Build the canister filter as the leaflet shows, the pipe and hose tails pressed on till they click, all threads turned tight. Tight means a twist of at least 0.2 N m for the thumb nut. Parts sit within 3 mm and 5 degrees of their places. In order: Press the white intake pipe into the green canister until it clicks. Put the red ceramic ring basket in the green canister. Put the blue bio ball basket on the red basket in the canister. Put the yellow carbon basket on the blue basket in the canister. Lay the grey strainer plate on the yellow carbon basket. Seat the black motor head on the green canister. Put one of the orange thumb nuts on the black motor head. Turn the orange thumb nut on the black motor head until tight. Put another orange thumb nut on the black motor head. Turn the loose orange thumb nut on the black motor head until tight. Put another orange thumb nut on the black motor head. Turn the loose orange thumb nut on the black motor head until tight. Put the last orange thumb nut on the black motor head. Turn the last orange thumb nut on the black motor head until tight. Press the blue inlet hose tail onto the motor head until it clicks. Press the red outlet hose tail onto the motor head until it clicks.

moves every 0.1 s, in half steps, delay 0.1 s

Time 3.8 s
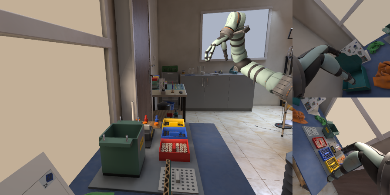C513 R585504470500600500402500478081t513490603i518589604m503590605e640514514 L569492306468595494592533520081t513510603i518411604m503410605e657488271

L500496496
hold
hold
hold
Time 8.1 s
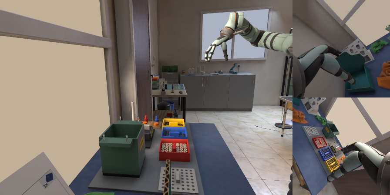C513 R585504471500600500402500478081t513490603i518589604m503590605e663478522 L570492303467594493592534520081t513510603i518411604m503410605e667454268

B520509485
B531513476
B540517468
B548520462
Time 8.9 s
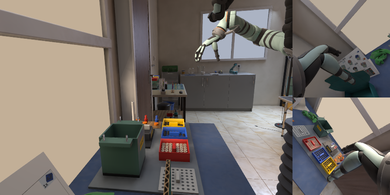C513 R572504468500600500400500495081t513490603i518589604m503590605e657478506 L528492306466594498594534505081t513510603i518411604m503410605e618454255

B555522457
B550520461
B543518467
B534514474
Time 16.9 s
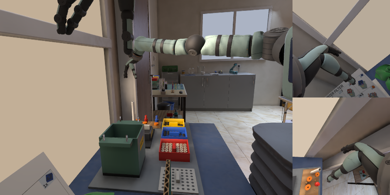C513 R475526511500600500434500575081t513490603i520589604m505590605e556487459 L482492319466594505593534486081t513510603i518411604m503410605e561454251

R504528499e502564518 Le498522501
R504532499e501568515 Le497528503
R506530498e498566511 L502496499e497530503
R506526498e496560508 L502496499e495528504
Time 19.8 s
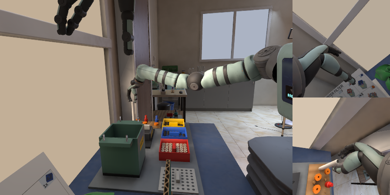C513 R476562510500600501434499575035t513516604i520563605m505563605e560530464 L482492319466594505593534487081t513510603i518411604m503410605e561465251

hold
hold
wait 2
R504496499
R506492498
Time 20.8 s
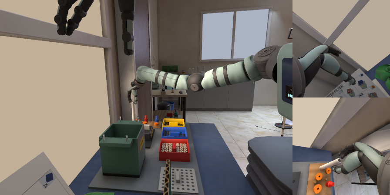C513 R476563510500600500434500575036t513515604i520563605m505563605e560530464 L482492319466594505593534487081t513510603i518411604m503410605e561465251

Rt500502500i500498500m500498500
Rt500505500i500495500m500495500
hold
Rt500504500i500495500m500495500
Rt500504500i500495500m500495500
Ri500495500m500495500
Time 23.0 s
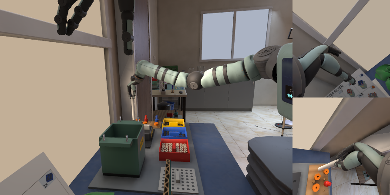C513 R476554507500600501431499572006t514529604i520546605m505549606e559529464 L482492319466594505593534487081t513510603i518411604m503410605e561465251

R492434391500460500500e488510479
R492436384499458498500e483500474
R491436382497458499500
R490434385497456499500
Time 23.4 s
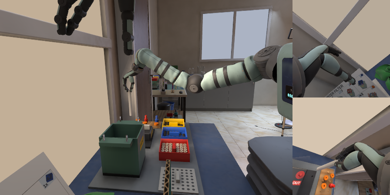C513 R474539485500600501414499550007t513528604i520545605m507549606e558532460 L482492319466594505593534487081t513510603i518411604m503410605e561465251

R490434385499456498500
R491436382500456500500i498493498
R491436382498456501500
R490444381497456499500
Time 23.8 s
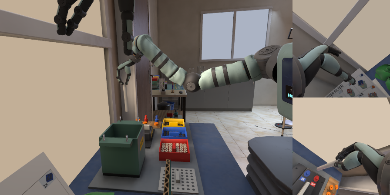C513 R471526460500600501402499520007t513528604i521545605m507549606e551528451 L482492319466594505593534487081t513510603i518411604m503410605e561465251

R491454376497454499500
R490472374500454500500
R490490374500452500500
R490506374498452501500
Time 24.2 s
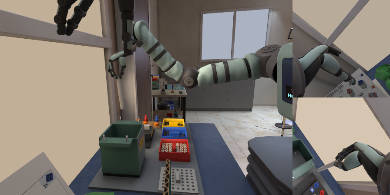C513 R468517433500600501401500486007t513528604i521545605m507549606e545522440 L482492319466594505593534487081t513510603i518411604m503410605e561465251

R491518376498454501500
R491528376498454501500
R493530382498456501500
R497518425498472501500
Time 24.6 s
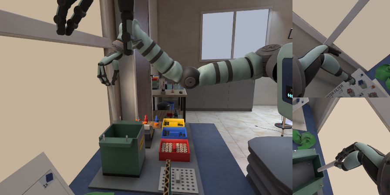C513 R465521405500600501412500452007t513528604i521545605m507549606e542520428 L482492319466594505593534487081t513510603i518411604m503410605e561465251

R500504477498490501500
R503498501
hold
hold
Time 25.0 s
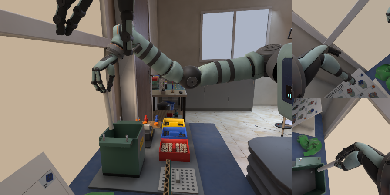C513 R465523395500600500419500441007t513528604i521545605m507549606e542519423 L482492318466594505593534487081t513510603i518411604m503410605e561465251

R503498501500500500500
R506510500499500503500
R509536501496500512500
R510558503494500515500e520570527
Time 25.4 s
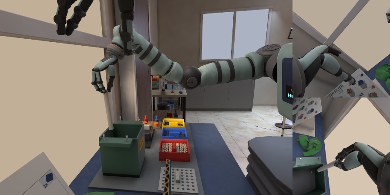C513 R465524395499600500419499441007t513528604i521545605m507549606e542521424 L482492318466594505593534487081t513510603i518411604m503410605e561465251

R508570504e523558535
R506576504499500503500e521550523
R505578502
R504572501t502519493i498494497m498486492
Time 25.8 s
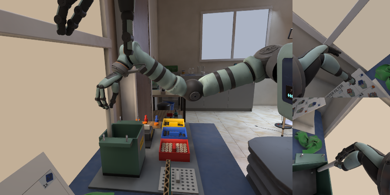C513 R465540395492600498420492441007t513528604i521545605m507549606e547535429 L482492319466594505593534486081t513510603i518411604m503410605e561465251

R504560501
R503550501
R503542501
R503530501t501518494i498496499m496487494
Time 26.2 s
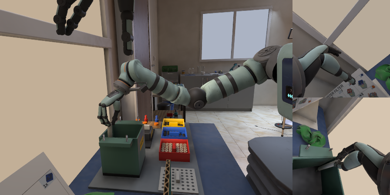C513 R466554395492600498420492441007t514527605i520545605m508549605e550543430 L482492318466594505593534487081t513510603i518411604m503410605e561465251

R503512501t501514495i499498499m496489494
hold
Rt500514495m499490495
R503498501t498514496
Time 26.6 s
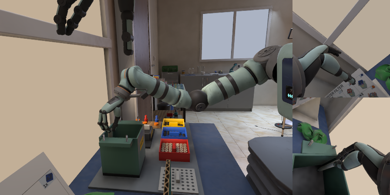C513 R466559395492600498420492441006t517528604i520546605m505548605e551545430 L482492318466594505593534487081t513510603i518411604m503410605e561465251

R505498502
R509500501
R509500501t496515495i499496499
Rt496517493i499495498m499490495
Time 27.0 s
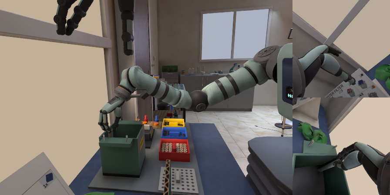C513 R466559395492600498420492441007t517528605i520546605m506548605e552545430 L482492318466594505593534487081t513510603i518411604m503410605e561465251

Rt497519492i498494498m498489494
Rt497520492m498488494
hold
R504500501t497518493
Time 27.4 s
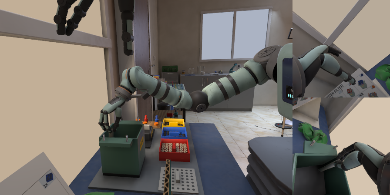C513 R466559395492600497420492441005t516529604i520545605m504548605e552546430 L482492318466594505593534487081t513510603i518411604m503410605e561465251

R504502499
R504502499e500496506
hold
R503502501t496517493
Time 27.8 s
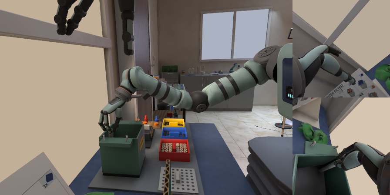C513 R467559395492600498420492441005t516530604i519545605m503548605e552545430 L482492318466594505593534487081t513510603i518411604m503410605e561465251

hold
hold
R499504503496500495500t495517493
R497506503495500491500
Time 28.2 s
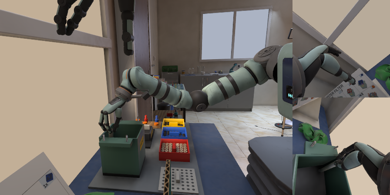C513 R467559395492600497420492441005t515530604i519545605m503548605e552545431 L482492318466594505593534487081t513510603i518411604m503410605e561465251

hold
hold
Rt494516493
hold
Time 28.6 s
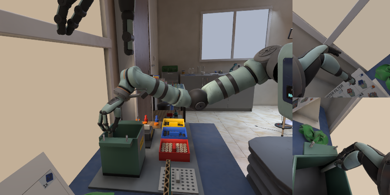C513 R466559395495600495419493441005t515530604i519545605m503549605e551544430 L482492318466594505593534487081t513510603i518411604m503410605e561465251

hold
R504508501
R508512497
hold
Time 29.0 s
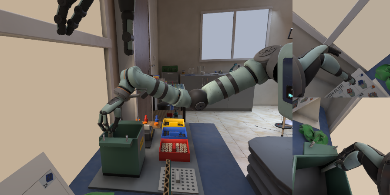C513 R466559394495600495419493441005t513530604i519544605m503549605e551544430 L482492318466594505593534487081t513510603i518411604m503410605e561465251

hold
hold
R498512505495500491500
R494514508491500486500t494516494i500497499
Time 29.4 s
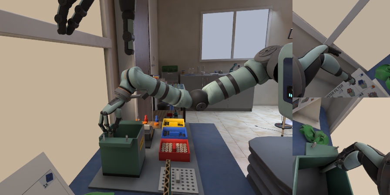C513 R467560394496600495419493441004t513530604i519544604m503549605e551543430 L482492318466594505593534487081t513510603i518411604m503410605e561465251

Ri499494497m502486493
hold
hold
R504494501
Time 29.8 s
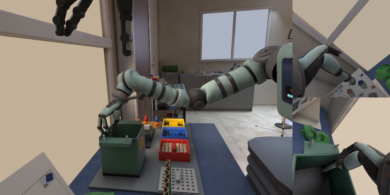C513 R466562395501600491419496441003t508529604i518539602m506551606e550543430 L482492319467594505593534487081t513510603i518411604m503410605e561465251

Rt504510497i501503501m497488495
Rt508505499i501505502m497491496
Rt509505499
hold
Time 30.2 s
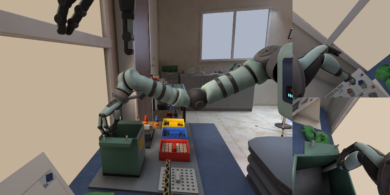C513 R466562395501600491419496441005t509528604i519541603m505550606e550542430 L482492318466594505593534487081t513510603i518411604m503410605e561465251

Rt501508498
R503496503
hold
hold
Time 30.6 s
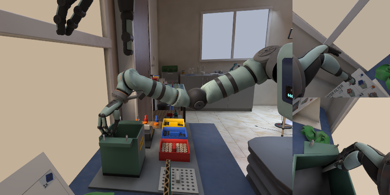C513 R466562395501600491419496441006t513528604i519543603m505549605e550542430 L482492318466594505593534487081t513510603i518411604m503410605e561465251

hold
R502502499
R501504497
hold
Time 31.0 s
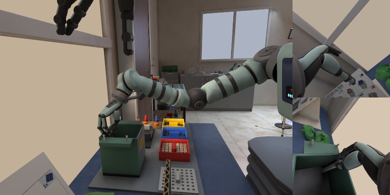C513 R466562395501600491419496441006t512528604i519543603m505549605e550542430 L482492318466594505593534487081t513510603i518411604m503410605e561465251

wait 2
Rt500504499m500496498
Rt499500500m500499500
Rt500499500i500501500m500501500
Rt500498500i500502500m500502500
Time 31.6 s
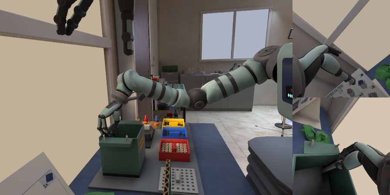C513 R466563395501600491419496441007t512527604i519543603m505550606e550543429 L482492318466594505593534487081t513510603i518411604m503410605e561465251

Rt500498499i500503500m500502499
Rt500497499i500504500m500503499
Rt500497500
Rt500499500i501506501
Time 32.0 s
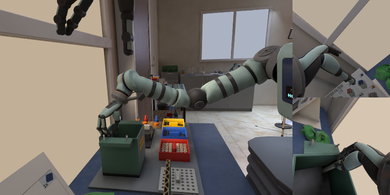C513 R466563395501600491419496441012t512525604i519545603m505552605e550543429 L482492318466594505593534487081t513510603i518411604m503410605e561465251

Ri501507502
R504496501
R504488499502500499500i500504501
R502474499509500501500
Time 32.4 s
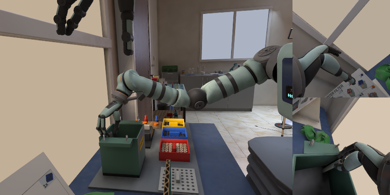C513 R466562395501600492419496441017t512523604i520552605m505554605e550542429 L482492319466594505593534487081t513510603i518411604m503410605e561465251

R503468503511500502500i500502500
R506472511511500501500
R507480519506500500500
R507488525
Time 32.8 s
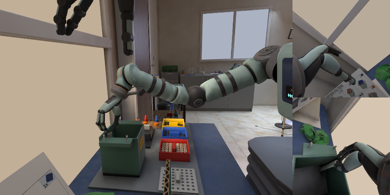C513 R466557395501600498419500441018t512524604i520554605m505554605e549540430 L482492318466594505593534487081t513510603i518411604m503410605e561465251

R508494523
R506496513
R503496503
hold
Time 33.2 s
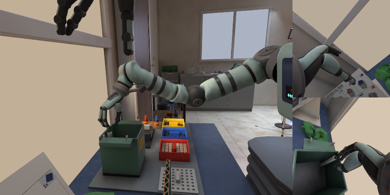C513 R467556399500600499419500441018t512524604i520555605m505554605e550540432 L482492319466594505593534487081t513510603i518411604m503410605e561465251

hold
hold
R506504500501500502500
R508510497
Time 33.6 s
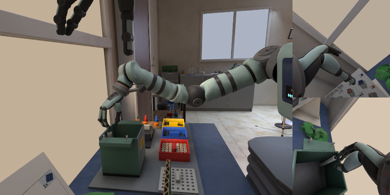C513 R467556399500600499419500441018t512524604i520555605m505554605e550541432 L482492318466594505593534487081t513510603i518411604m503410605e561465251

R508510497
R504510501
R501508502
R497510503
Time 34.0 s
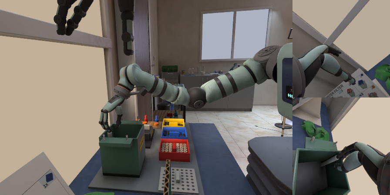C513 R467559399500600500419499441018t512524604i520554605m505554605e551542432 L482492319466594505593534487081t513510603i518411604m503410605e561465251

R497516503
R497522503
R498530505i501505502
R498536505i501509504
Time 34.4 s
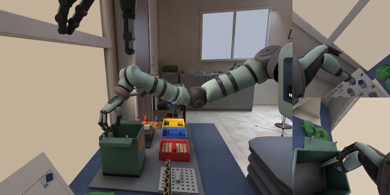C513 R466560398499600499419498441014t512524604i519547602m505554605e550542431 L483491318466594505593534487081t513510603i518411604m503410605e561465251

R499534504i502514506
Ri503520508
Ri504523508
Ri504526509
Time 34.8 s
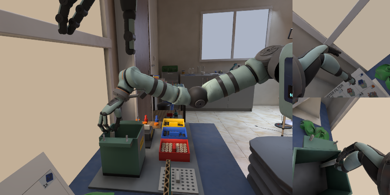C513 R466561398499600499419498441011t512524604i518540599m505554605e550541431 L483492318466594505593534487081t513510603i518411604m503410605e560465252

R502526506i504529509
R503508508i505531508
R505494507i504530506
R500488500i503524503
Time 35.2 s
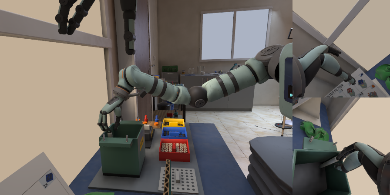C513 R466559398499600499419499441017t512524604i520551604m505554605e550541431 L483492318466594505593534487081t513510603i518411604m503410605e560465252

R494484489i502515501
R497488484i498489499
R501500485i498482498
R504512492i498484498
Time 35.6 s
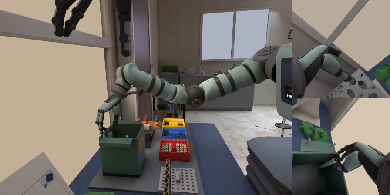C513 R465558396500600500419500441025t512524604i522567607m505554605e549540430 L482492319467594505593534486081t513510603i518411604m503410605e561465251

R504520499
R501514502i499497499
R501504502
hold
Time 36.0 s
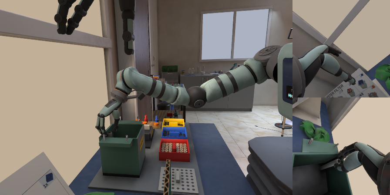C513 R465562395500600500419500441019t512524604i520555605m505554605e549541429 L482492318466594505593534487081t513510603i518411604m503410605e561465251

hold
hold
hold
Rt500503500i500496500m500496500
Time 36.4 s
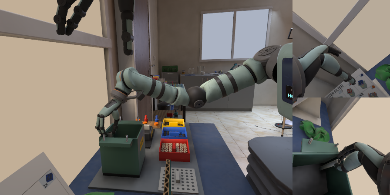C513 R465562395500600500419500441018t512524604i520555605m505554605e549541429 L482492318466594505593534487081t513510603i518411604m503410605e561465251

hold
Rm500496500
Rt500499500i500496500m500495500
Rt500498500i500496500
